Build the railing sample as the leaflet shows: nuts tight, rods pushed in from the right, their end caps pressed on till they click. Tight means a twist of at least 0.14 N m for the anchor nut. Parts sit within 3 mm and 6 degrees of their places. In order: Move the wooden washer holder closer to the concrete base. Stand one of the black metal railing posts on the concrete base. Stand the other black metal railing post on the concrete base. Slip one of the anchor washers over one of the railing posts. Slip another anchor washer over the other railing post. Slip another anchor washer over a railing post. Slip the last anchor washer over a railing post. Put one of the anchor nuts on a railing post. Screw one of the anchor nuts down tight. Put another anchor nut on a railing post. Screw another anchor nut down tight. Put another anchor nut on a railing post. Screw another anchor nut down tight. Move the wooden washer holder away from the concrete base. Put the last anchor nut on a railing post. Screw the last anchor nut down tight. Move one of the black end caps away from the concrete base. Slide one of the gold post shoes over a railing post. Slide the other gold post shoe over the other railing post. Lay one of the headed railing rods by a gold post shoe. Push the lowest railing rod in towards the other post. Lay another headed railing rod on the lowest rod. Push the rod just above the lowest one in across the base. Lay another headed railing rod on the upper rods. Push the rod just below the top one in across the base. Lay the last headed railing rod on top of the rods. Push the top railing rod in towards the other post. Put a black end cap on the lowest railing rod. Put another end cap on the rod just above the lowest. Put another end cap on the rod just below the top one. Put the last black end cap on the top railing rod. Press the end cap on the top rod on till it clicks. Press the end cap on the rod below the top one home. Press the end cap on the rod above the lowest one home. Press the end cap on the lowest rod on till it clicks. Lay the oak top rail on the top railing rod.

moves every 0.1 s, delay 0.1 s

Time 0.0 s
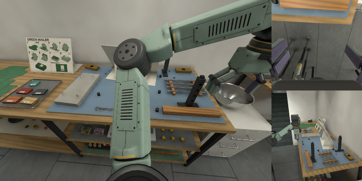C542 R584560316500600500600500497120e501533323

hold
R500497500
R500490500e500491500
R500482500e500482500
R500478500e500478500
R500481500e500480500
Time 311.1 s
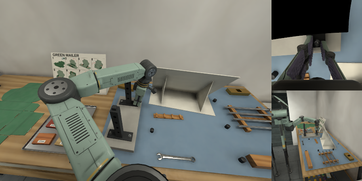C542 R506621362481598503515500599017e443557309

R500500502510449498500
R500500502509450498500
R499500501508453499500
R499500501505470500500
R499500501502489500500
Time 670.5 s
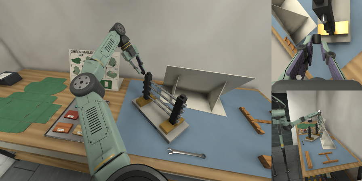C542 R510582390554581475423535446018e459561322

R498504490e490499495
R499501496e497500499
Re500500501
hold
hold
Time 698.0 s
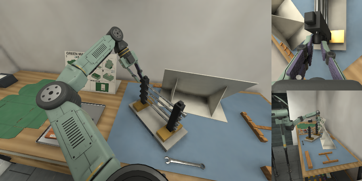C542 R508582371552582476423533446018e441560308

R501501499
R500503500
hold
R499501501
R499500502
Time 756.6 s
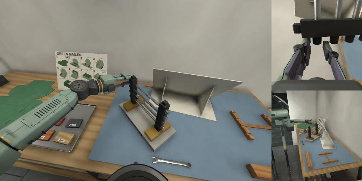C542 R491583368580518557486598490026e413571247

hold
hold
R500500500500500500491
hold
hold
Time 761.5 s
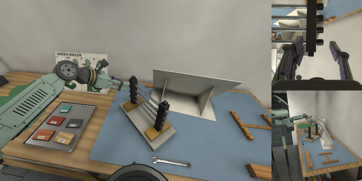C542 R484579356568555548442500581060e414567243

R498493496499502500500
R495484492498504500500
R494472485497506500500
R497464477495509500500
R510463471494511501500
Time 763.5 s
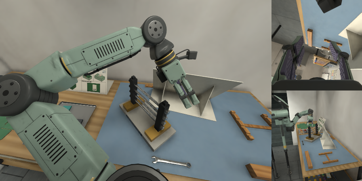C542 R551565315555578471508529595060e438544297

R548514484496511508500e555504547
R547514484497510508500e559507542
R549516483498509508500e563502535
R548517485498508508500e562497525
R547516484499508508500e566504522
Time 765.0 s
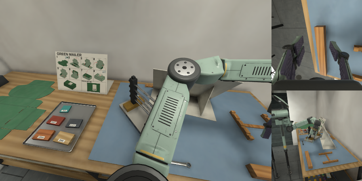C542 R630594287494592460524540589060e544547319

R543524482514499508500
R542525481515498507500
R539525480516498506500e550509443
R532523481517498505500
R527520482517498504500
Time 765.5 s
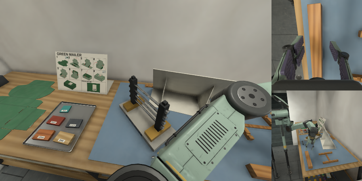C542 R652607277479596483518520596060e575552293

R519516488513498502500
R512511492509498501500
R506506496
R503502499502500500500
hold
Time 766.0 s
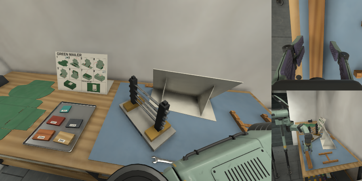C542 R661615270474597503514501599060e587559273

hold
hold
R500500500
R500501500
R500506500
R500512500
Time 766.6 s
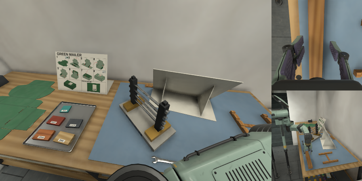C542 R662615270474597503514500599060e587559272

R499520499
R499525499
R499523499
R499518499
R499512500
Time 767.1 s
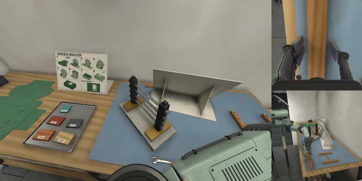C542 R661626269474596503514500599060e587563274

R499507500
hold
R500501500500501500500
hold
R500500500500500500460
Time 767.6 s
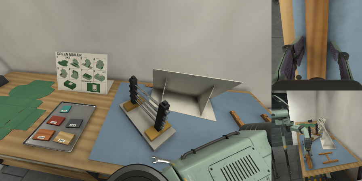C542 R661629269474596504515500599060e587564276

R500500500500500500460
R500500500500500500460
R500500500500500500460
R500500500500500500460
R500500500500500500490
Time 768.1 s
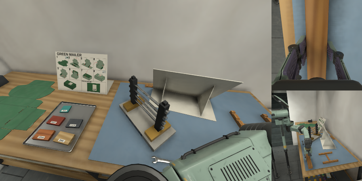C542 R661629269474596504515500599044e587564276

R500500500500500500490
R500500500500500500490
hold
hold
hold
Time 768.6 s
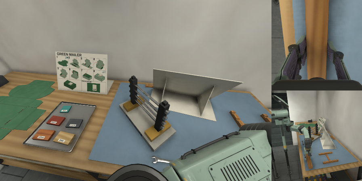C542 R661629269474596504515500599043e587564276

hold
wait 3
R500492500
R499484501
R494475508499501499500
R488470516499502498500
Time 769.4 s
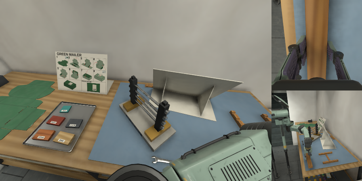C542 R661626269474596504515500599043e587563276

R479469526498503498500
R472471531498504498500
R469472533498504497500
R467472531499504498500e462470533
R465473529500505498500e461475531
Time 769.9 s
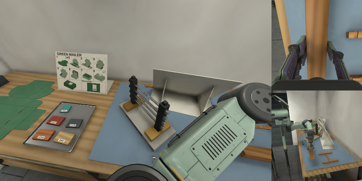C542 R649611283479598503521502598043e572548295

R464474527501505498500e459485532
R462473527501505497500e457492533
R461473526502505497500e457496531
R459473525503505497500e455496528
R459474524503506498500e456492521
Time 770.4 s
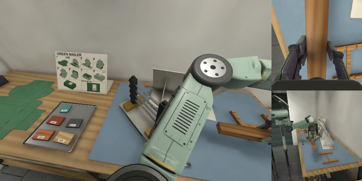C542 R629596298486599507531498595043e549539312

R459475523503506498500e457497519
R458475522504506498500e456498517
R457476522505506498500
R457476521505506498500
R456476521505507498500
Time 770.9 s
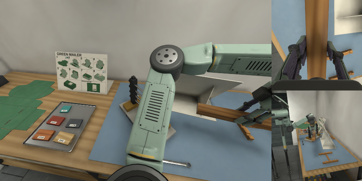C542 R606583310493598516541488590043e524536322

R456477521505507499500
R457478521505507499500
R457479521505507499500
R456480521505507500500
R455480522505507500500
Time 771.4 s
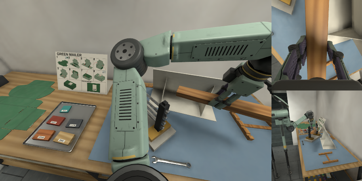C542 R582572322500596526553478582043e496533323

R455481523504508500500
R455482524504508500500e453507489
R456484526504508500500
R457485528504509501500
R459488531504509502500
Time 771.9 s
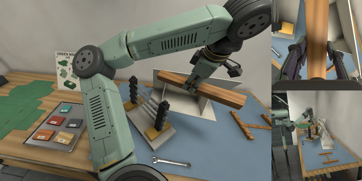C542 R558562335505594534564471571043e470537318

R462491532503508502500e467505483
R468494532502508501500e472502483
R475496529502507501500
R484499524502505501500
R491500517501503501500
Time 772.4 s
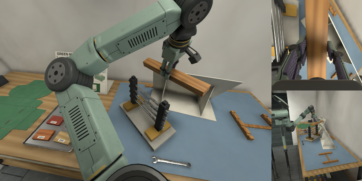C542 R539558351509592537576469558043e455542312

R496499508
R498499503
hold
hold
hold
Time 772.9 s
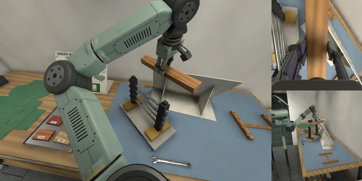C542 R536558356509592538577469555043e453544312

R494500495499501502500
R487501490497501505500
R479502484495500507500e490486484
R474503479494500509500e488481479
R471503478493500510500e489488483
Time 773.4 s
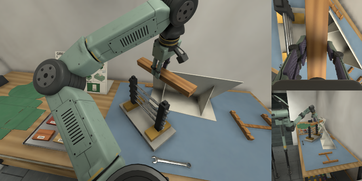C542 R529559351502594533580479556043e451541308

R471504479493500510500
R473505480494500510500e491492485
R477505482494500509500e492484480
R487508489e494488485
R496511496498500502500
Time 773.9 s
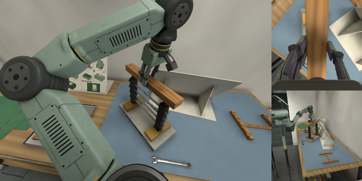C542 R515562341485596523582499557043e445535299

R499510500
R500507500500500500500
hold
R500501500
hold
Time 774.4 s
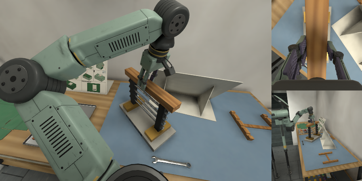C542 R515566340485597521582500557043e443536298

hold
hold
R500500500
R500501500
R500503500
R500504500501500501500
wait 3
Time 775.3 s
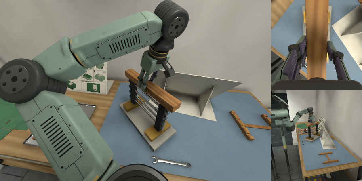C542 R515568340485597521582500557043e443536298

R500502500
R500503500
R500504500
R500503500
R500502500
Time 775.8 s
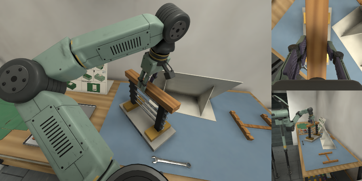C542 R515569340484596523582500558043e443536298

hold
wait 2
R500501500
R500502500500500500500
R500502500501500501500
R499502500
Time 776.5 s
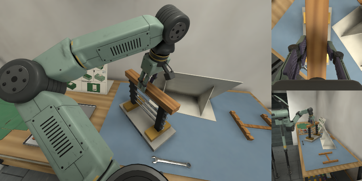C542 R515569340483596523582500558043e443536298

hold
hold
R499503501501500501518
hold
R500501500
hold
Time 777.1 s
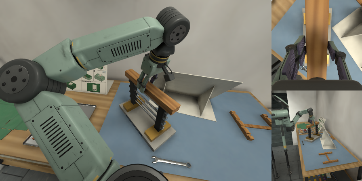C542 R515570340483595524582500558055e443536298

hold
hold
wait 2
R501494499
R502487497500500499523
R505477494
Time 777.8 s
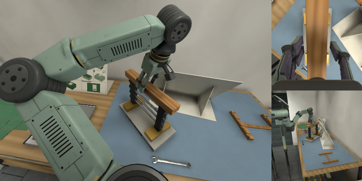C542 R515569340483595524582500558062e443536298

R507470491501500500500
R510471489506500500500
R513476488512500500500
R514479487515500500500
R515481487515500500500
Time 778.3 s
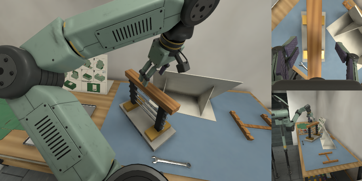C542 R520554334483592536582492557085e447528295

R514482488515500500500e506488493
R513484489513500499500e507495501
R509488492510500499500e507499505
R505493495506500500500e505500505
R503497498
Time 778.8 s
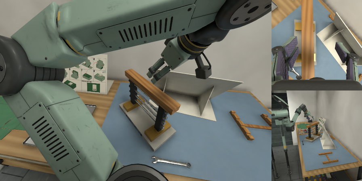C542 R527545329484581557582478553085e450523293

hold
hold
hold
hold
hold
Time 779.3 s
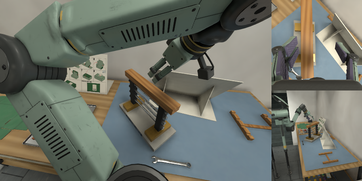C542 R527545328484580558582478553085e451523294

hold
hold
hold
hold
hold
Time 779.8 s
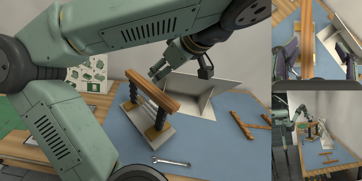C542 R527545328484580558582478553085e451523294

done
